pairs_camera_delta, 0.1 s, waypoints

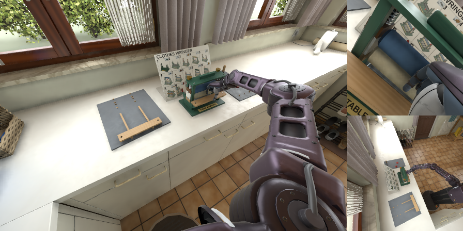R 222 -120 751, -6 64 77, -48 -69 54, 33, tips 13 7 104, 14 70 105, 5 37 57, -8 34 50, -18 34 46. Base. Head -28 46. Camera 562, 0 -69 -72

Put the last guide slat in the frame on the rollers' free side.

position x=+9 y=-34 z=-61 rotation rx=+0.0 ry=+0.0 rz=+0.1 grip=-1 thumb thumb_x=+0 thumb_y=+1 thumb_z=+0 index index_x=-1 index_y=+0 index_z=+0 middle middle_x=+0 middle_y=-1 middle_z=+5 ring ring_x=+0 ring_y=+0 ring_z=+3 little little_x=+0 little_y=+0 little_z=+2 | base forward=+0 left=+0 turn_left=+0.0 | head pan=+0.2 tilt=+0.0
